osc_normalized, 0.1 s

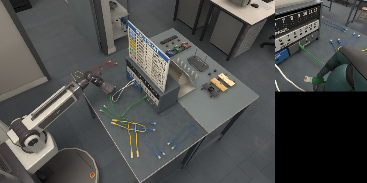R 671 -75 208, 46 19 -87, 12 -98 -16, 0, tips 13 37 123, 16 59 122, 7 32 70, -8 29 63, -17 31 56. Base. Camera 117 -821 1400, 44 40 -80, 67 -74 0

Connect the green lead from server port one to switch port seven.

[0.077, -0.142, -0.025, -0.031, -0.032, -0.096, 0.99, 0.000, 0.000, 0.000, 0.000, 0.000, 0.000, 0.000, 0.000, 0.000, 0.000, 0.000, 0.000, 0.000, 0.000, 0.000, 0.000, 0.000, 0.000]
